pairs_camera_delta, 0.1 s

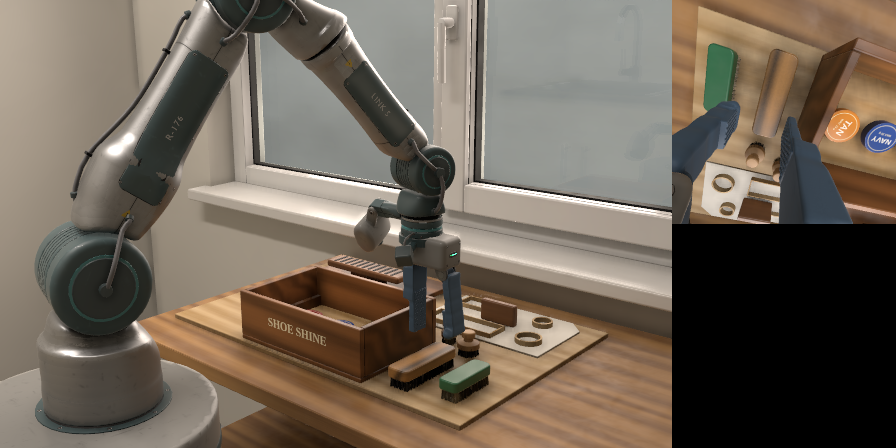R 133 155 1325, 1 97 26, -73 -17 67, 54. Base. Camera 578, -2 -97 -26

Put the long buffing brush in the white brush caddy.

position x=+0 y=+18 z=+5 rotation rx=-0.3 ry=+0.5 rz=-0.5 | base forward=+0 left=+0 turn_left=+0.0
